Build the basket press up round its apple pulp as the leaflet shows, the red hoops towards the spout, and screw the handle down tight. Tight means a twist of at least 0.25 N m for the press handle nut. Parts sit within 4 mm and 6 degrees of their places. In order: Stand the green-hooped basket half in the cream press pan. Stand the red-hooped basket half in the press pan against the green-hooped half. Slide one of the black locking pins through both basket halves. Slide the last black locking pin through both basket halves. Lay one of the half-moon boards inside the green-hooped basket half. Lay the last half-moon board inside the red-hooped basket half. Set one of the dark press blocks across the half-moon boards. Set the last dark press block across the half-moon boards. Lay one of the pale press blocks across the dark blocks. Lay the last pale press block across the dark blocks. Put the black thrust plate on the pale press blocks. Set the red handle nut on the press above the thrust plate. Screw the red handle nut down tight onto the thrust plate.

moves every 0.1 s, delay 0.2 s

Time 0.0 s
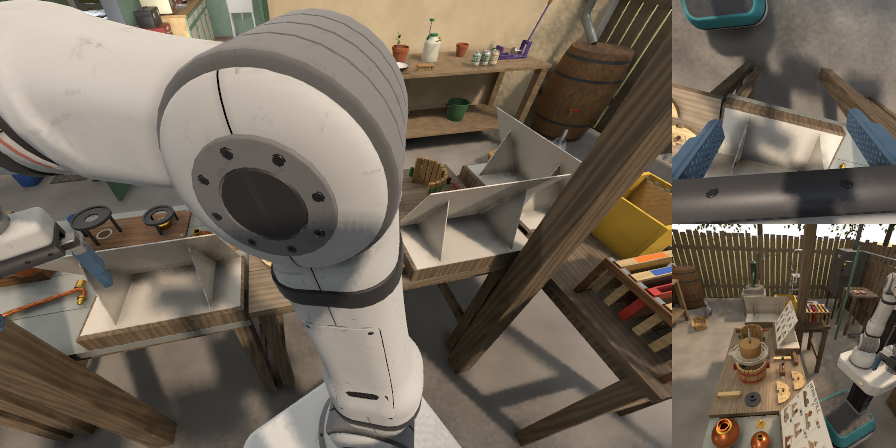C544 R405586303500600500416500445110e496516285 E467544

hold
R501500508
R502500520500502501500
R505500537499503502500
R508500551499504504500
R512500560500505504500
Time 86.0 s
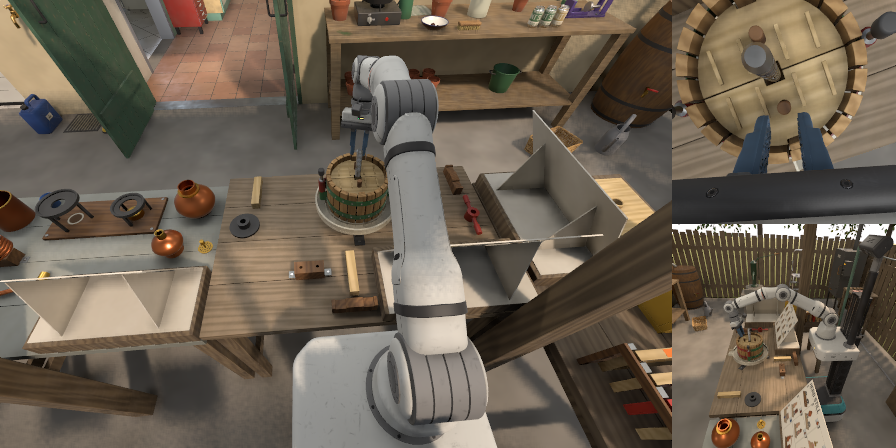C553 R516646433494596471403501522024e528564359 E495553

R534502506514532494500
R543509507518536495500
R548513508520538497500
R551516509520538500500
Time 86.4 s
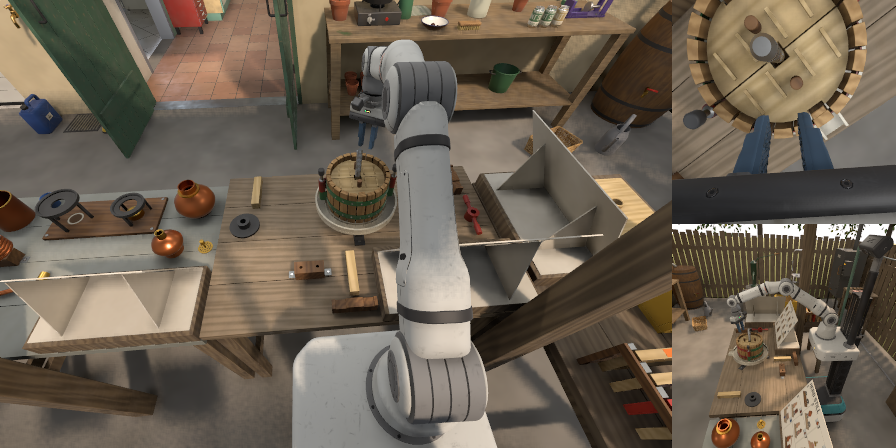C553 R526644435494599489419502558024e534553352 E495553

R553518509520538503500
R554519508519539506500
R555519508517539509500
R557520507514539512500
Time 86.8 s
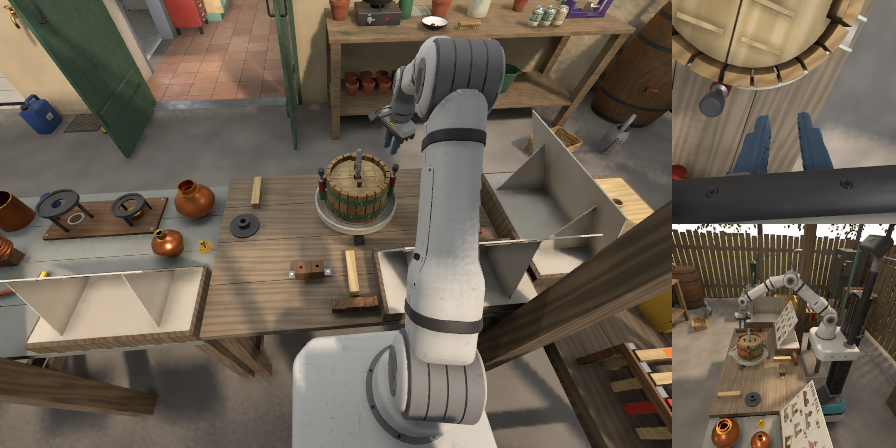C553 R547651439496598520462480590024e544546346 E495553

R558521507511539514500
R559521506509539516500
R559521505506539517500
R560522504503539519500
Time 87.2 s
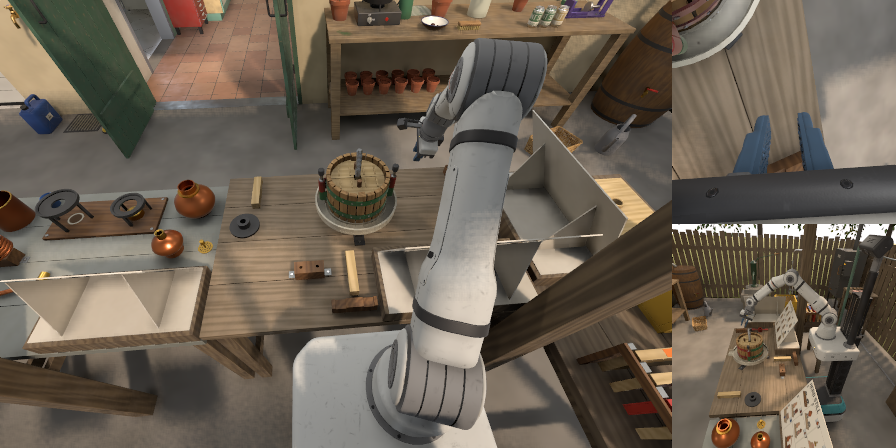C553 R571659442497592540521461590024e557550347 E495553

R559523505501538520500
R556525504500538520500
R551527503499538520500
R545530503500537520500
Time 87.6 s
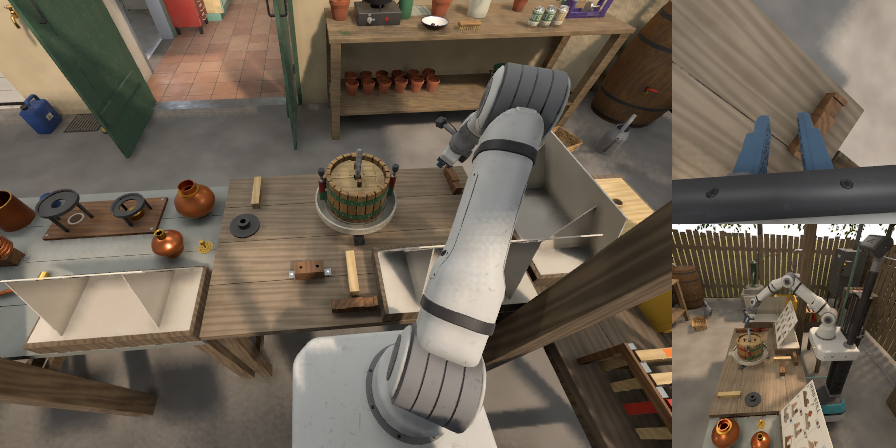C553 R596669444496589545575473561024e571561350 E495553

R534529503502532517500
R520525502503524512500
R508516501502514507500
R502507500501506503500
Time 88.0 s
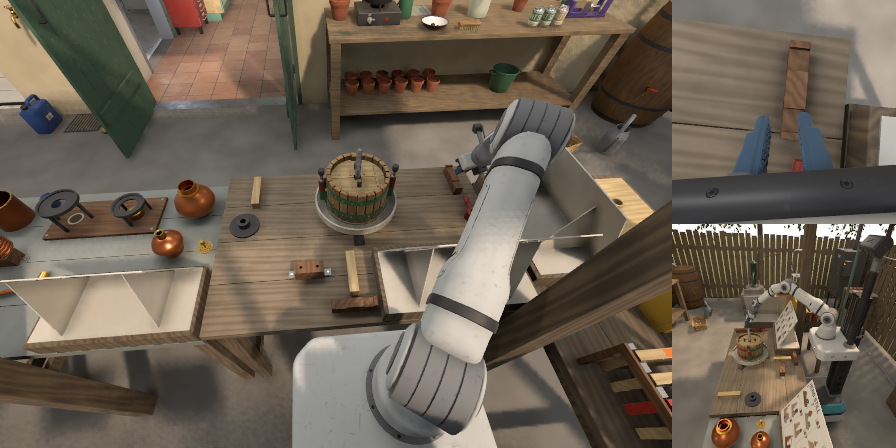C553 R612681445495588548599496517024e580574352 E495553

hold
R500499500
hold
R500503502500500500522
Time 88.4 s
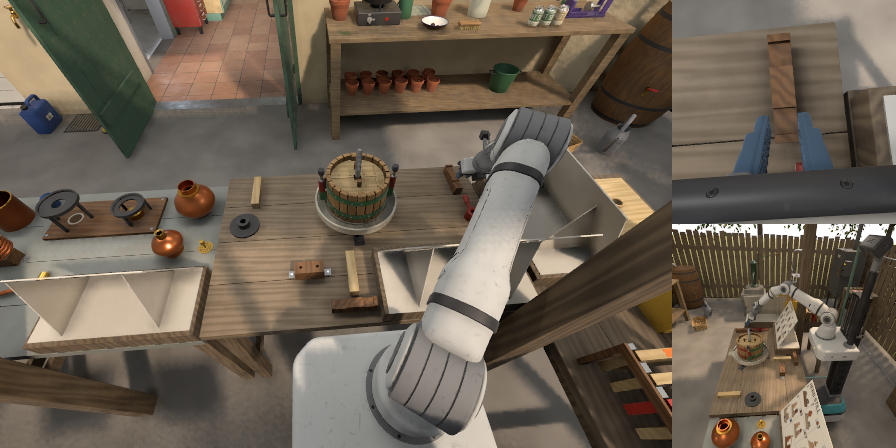C553 R614684446496587549600501508024e581575352 E495553

R499509505
R499514508500499500500
R499516510
R499515510
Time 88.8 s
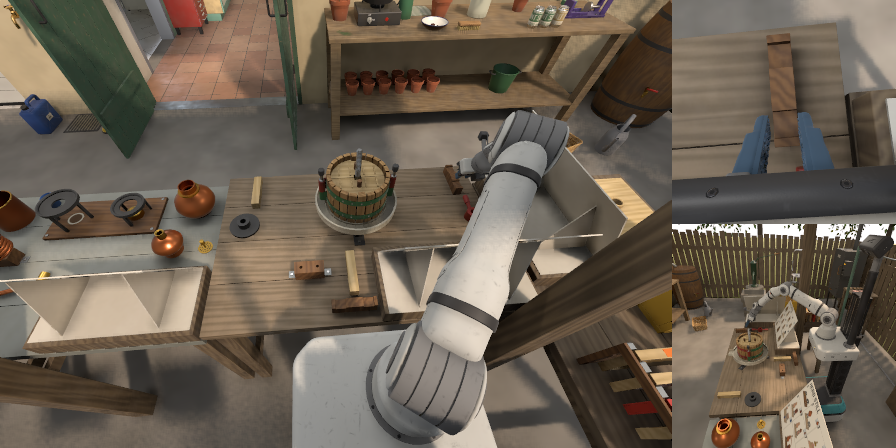C553 R614687448495587549600501508034e581579354 E495553

R499516510
R499517510
R500518510
R500516509
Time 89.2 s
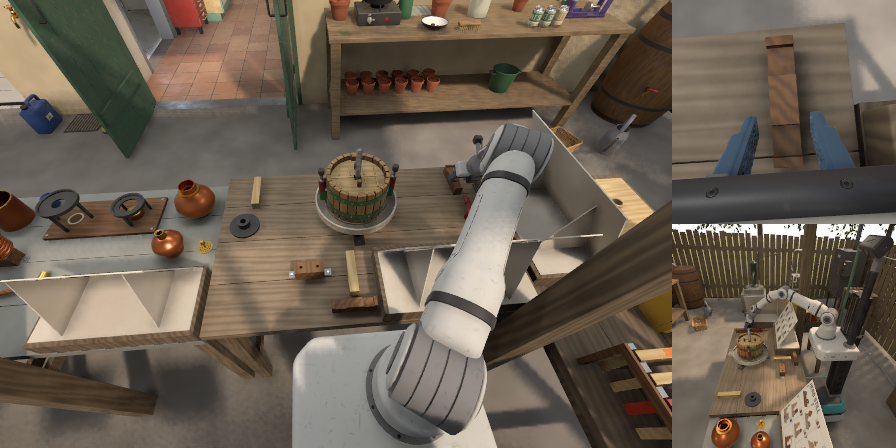C553 R613694452495587549600501509046e581587357 E495553

R499514508
R499509506
hold
hold
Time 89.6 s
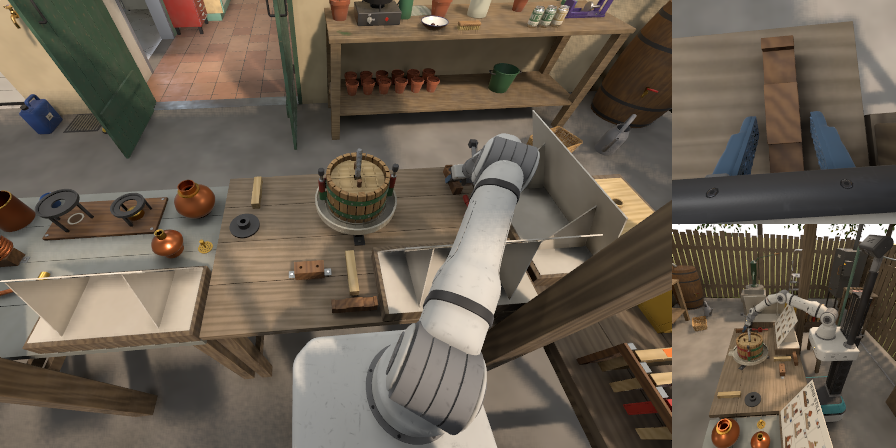C553 R613700455495587549600501509046e581595358 E495553

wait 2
R500500500500500500460
R500500499500500500460
R500500499500500500460
R500499500500500500462
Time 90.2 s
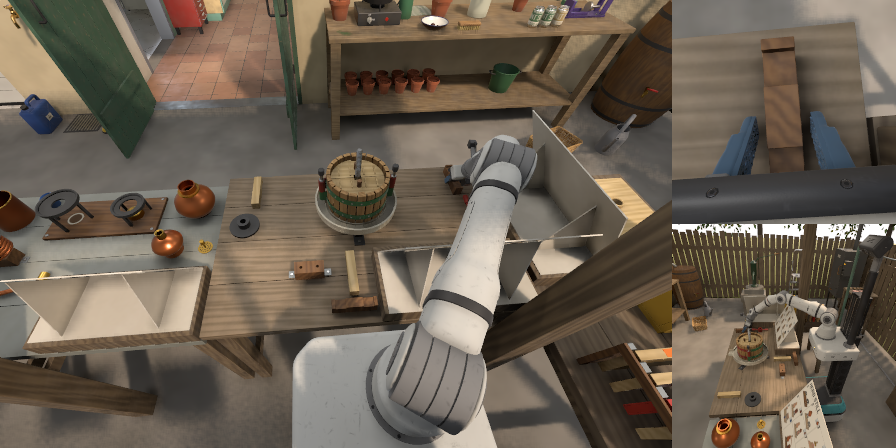C553 R613700455495587549600501508043e581595359 E495553

hold
hold
R500493500
R500482500500499500500
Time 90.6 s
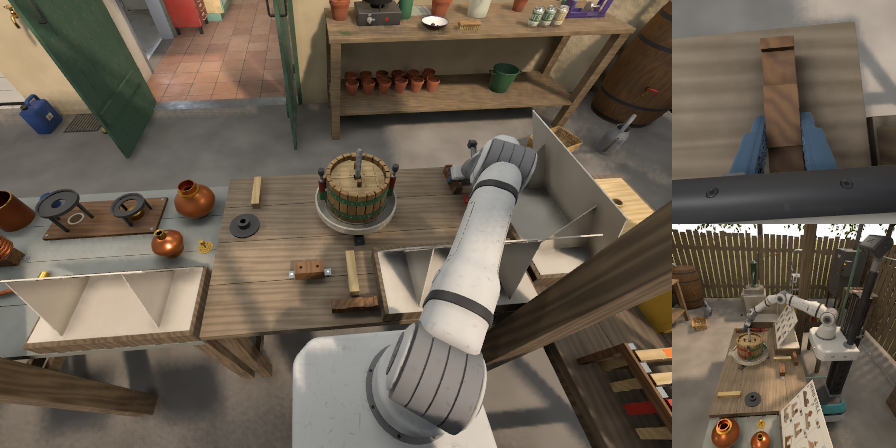C553 R613700455495587549600501508028e581595359 E495553

R500470500500495500500
R499462499500488500500
R496455498500479500500
R492447497500471500500
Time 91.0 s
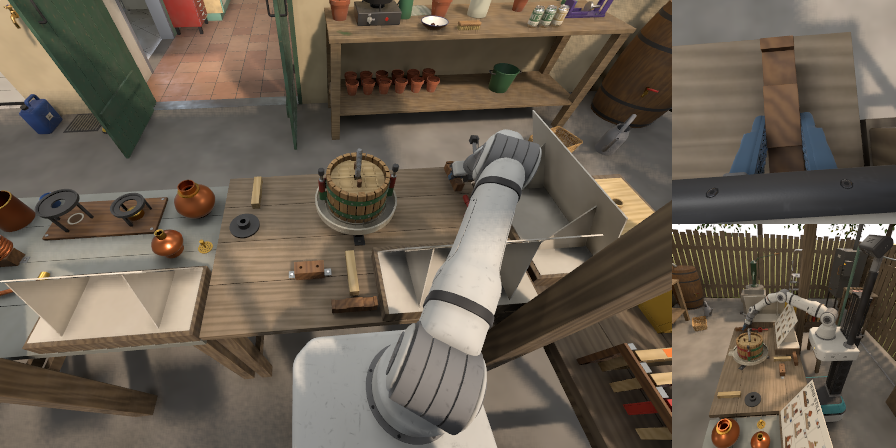C553 R613692455493587549599500514028e581589357 E495553

R488444496500465500500
R483446494500462501500
R476451491500461501500
R470456488500461501500
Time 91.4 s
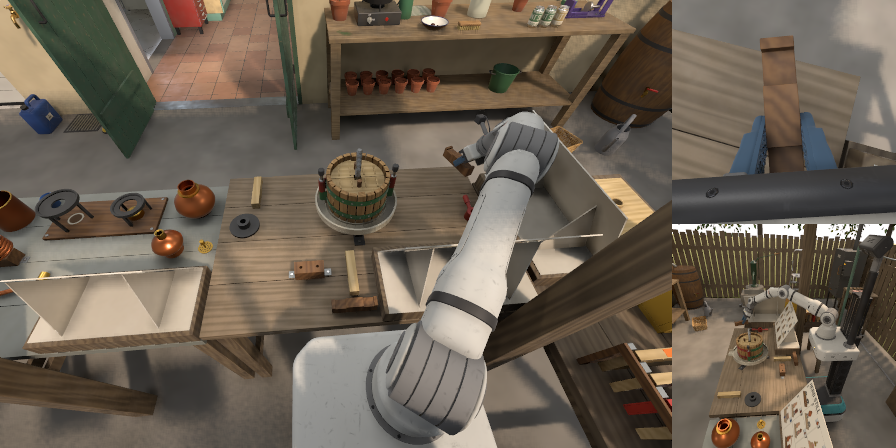C553 R609671454474587542584500554028e583583355 E495553

R462461486500461500500
R455467483500462500500
R450472481500463500500
R447476479499463501500
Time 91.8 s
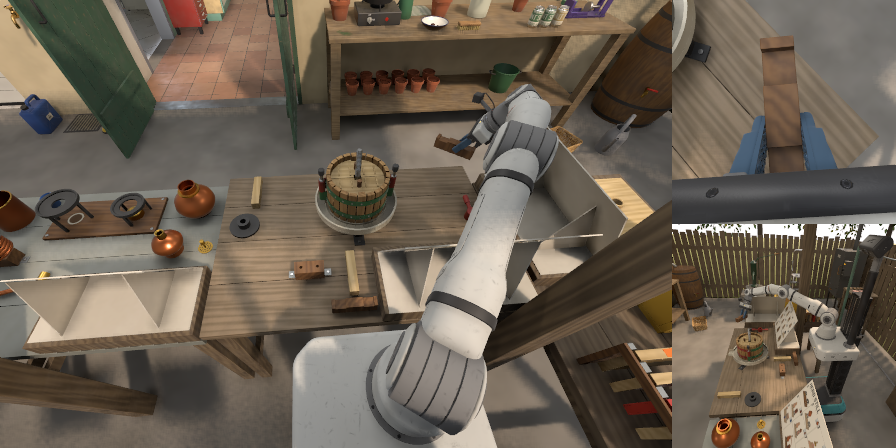C553 R596653449455587522543500590028e579581356 E495553

R446478479499463501500
R446479479499464500500
R446479479499464500500
R447479479500464500500
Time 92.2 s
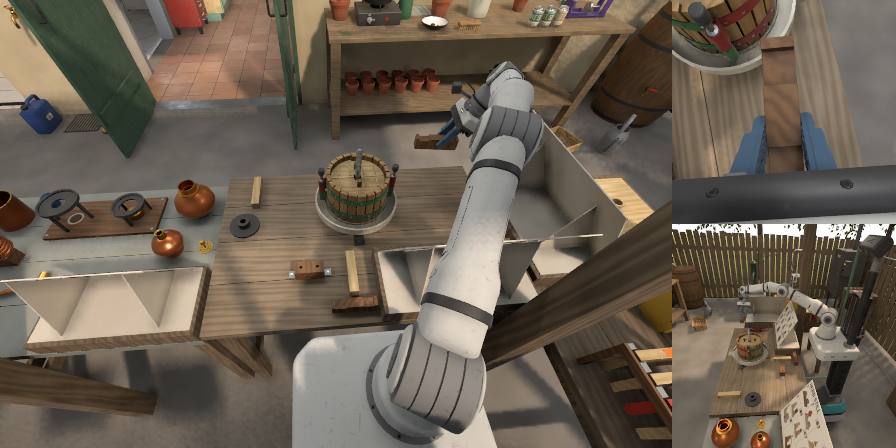C553 R574643441450587496492500600028e568574358 E495553

R447480480499464501500
R448479480499464500500
R449481480500463500500
R452485481500462500500
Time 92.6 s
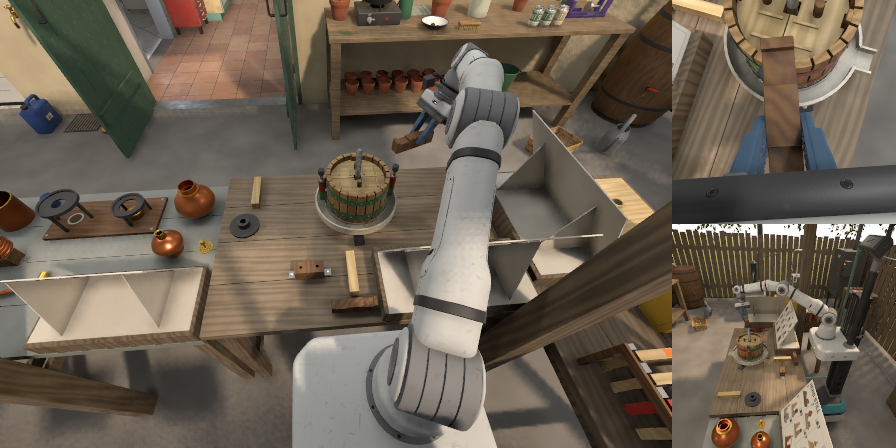C553 R553635432458586472444500583028e554568359 E495553

R457493483499462500500
R464504486499462500500
R474517489499463500500
R485530493500464500500
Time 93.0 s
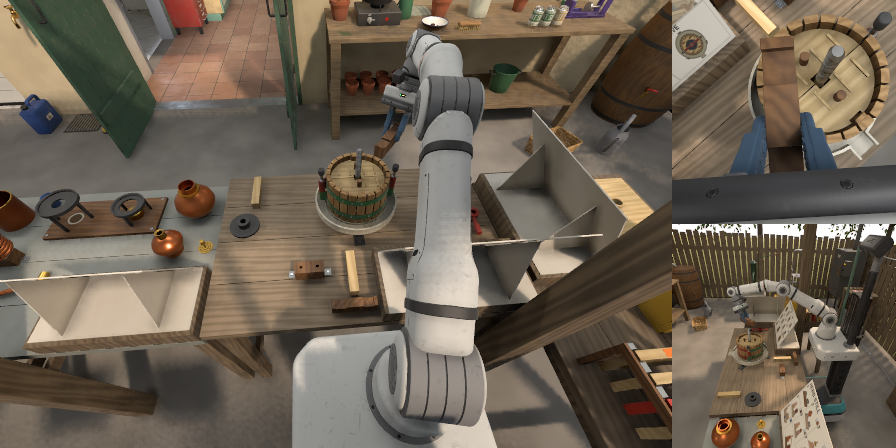C553 R534630425479587455409500542028e539565360 E495553

R492536496500471500500
R495534498500481500500
R496528499500490500500
R495522500
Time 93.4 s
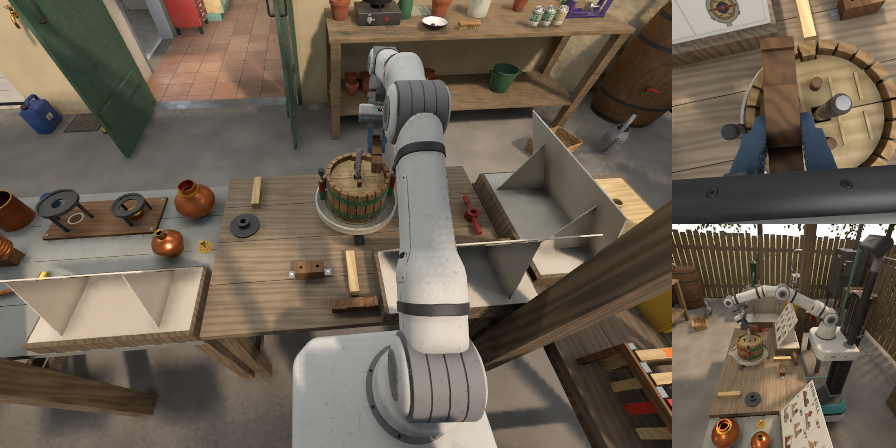C553 R528642422502586450400500497028e531568361 E495553

R495515500
hold
R500501499
hold
